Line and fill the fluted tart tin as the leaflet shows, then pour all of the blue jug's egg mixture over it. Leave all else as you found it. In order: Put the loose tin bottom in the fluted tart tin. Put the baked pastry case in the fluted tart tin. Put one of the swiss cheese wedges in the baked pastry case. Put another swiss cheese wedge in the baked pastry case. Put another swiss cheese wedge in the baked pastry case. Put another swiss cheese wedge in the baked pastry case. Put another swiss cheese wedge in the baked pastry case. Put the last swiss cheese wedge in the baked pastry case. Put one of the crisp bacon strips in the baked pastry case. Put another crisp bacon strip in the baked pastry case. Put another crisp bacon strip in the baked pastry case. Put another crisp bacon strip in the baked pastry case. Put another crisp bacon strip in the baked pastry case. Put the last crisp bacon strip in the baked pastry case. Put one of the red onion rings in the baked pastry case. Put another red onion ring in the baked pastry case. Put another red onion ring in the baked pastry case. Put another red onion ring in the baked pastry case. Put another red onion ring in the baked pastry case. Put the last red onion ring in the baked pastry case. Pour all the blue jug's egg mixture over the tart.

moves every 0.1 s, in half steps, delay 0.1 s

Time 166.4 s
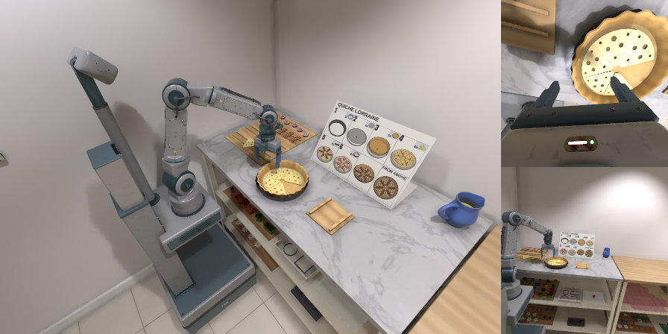C541 R499686471493599488580499440099e423594467

R469500608505518497500
R470502606507520496500
R470502606507520496500
R469504608505518495500
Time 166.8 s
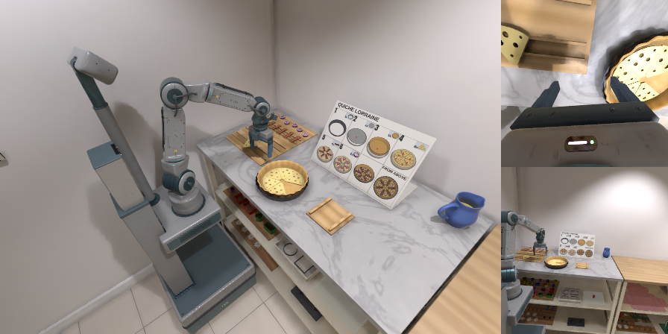C541 R493687492495600493572499430099e419594470

R471506608505518495500
R469510608505518495500
R470510604505518497500
R472510596503516497500
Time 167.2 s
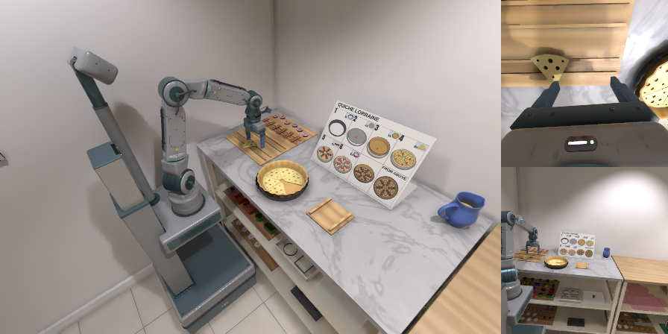C541 R487688514498600497562499422099e417594475

R477510585503514497500
R482506561505512497500
R489504543503508497500
R495502519502504499500
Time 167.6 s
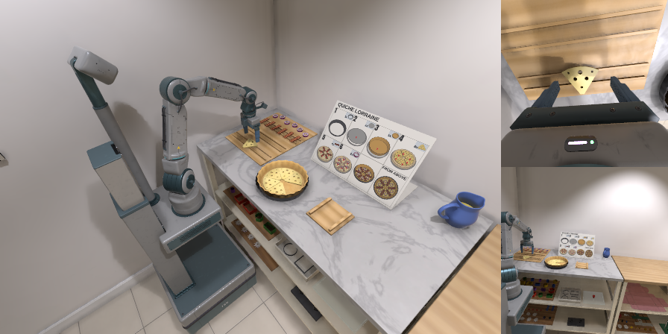C541 R483690530500600499554499416099e416596482

hold
R500500500
hold
hold
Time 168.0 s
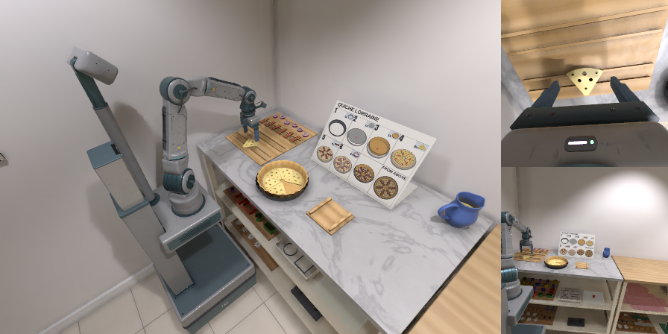C541 R482690531500600500553500415099e416597483

R502518499e498504514
R502534499
R500544500
R501540498
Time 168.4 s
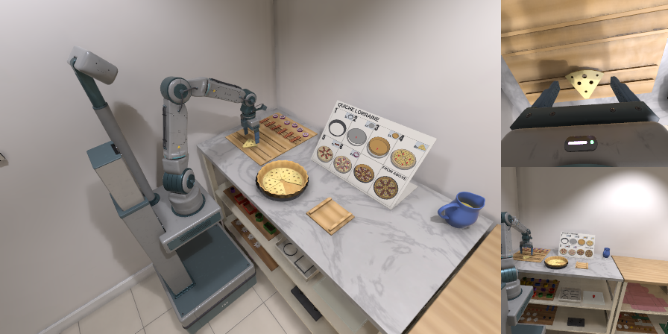C541 R482694531500600500554500416099e416597485

R502534499
R501526498
R500514500
R500504500
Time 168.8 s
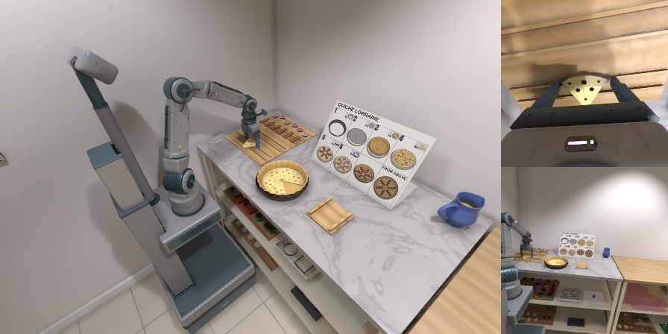C541 R482701531500600500554500416099e418599488

hold
hold
R500500500500500500485
hold
hold
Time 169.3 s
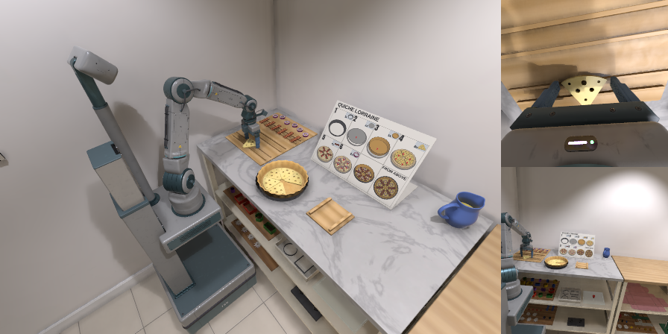C541 R482701531500600500553500416092e418599488

hold
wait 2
R501478498
R504456491500504500500
R514452471501514498500
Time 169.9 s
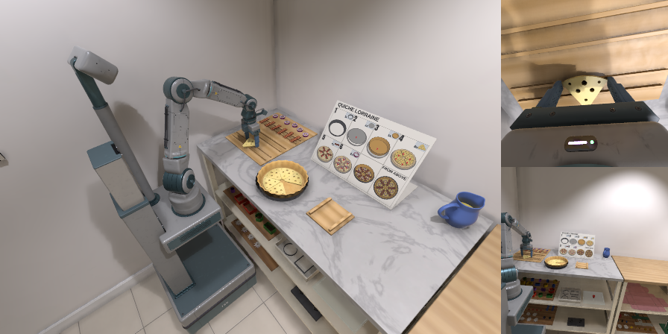C541 R483698531500600500553500415087e418599488

R526466449501526496500
R535478431501534496500
R538482421499538496500
R540486418500538494500
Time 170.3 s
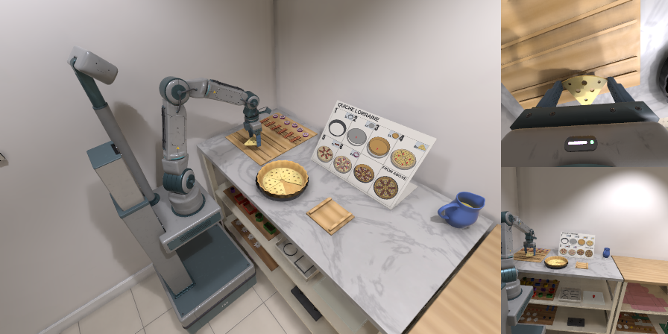C541 R488692520503600500537499407087e416596481

R540486418500538494500
R540486418502540494500
R540488420500540494500
R540490420500540494500
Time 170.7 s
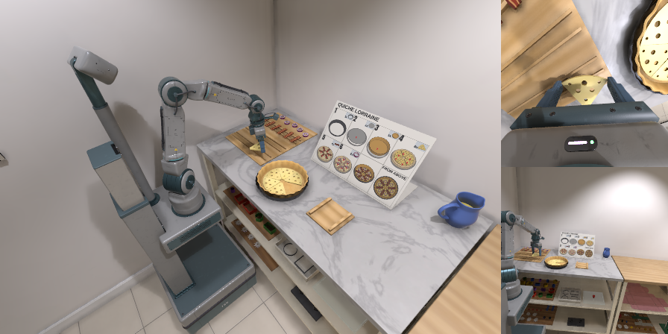C541 R496689504507600500510499401087e417594475

R540490418499538496500
R541492416499540496500
R539494415497540495500e510504503
R539496417498540493500e513504507
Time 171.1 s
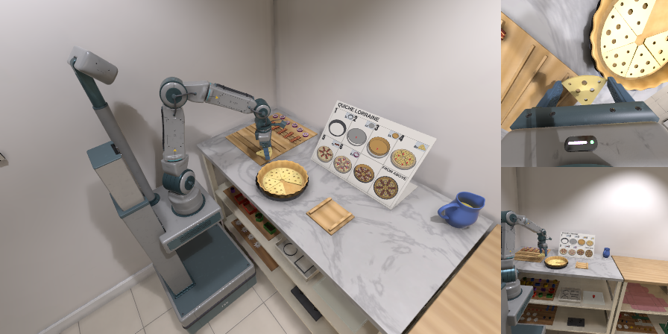C541 R504687487510599497482499402087e418594472

R540498418498538493500
R541498416498538493500
R541500416497538495500
R540500418497540495500
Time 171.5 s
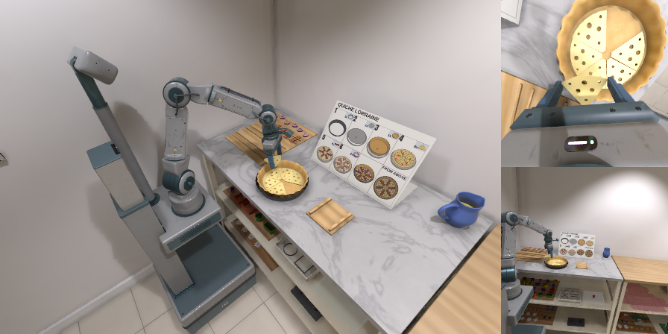C541 R512686470513599492457499410087e422595473

R539504415497540495500
R539504417495540495500
R539502417495538495500
R536502427497534495500
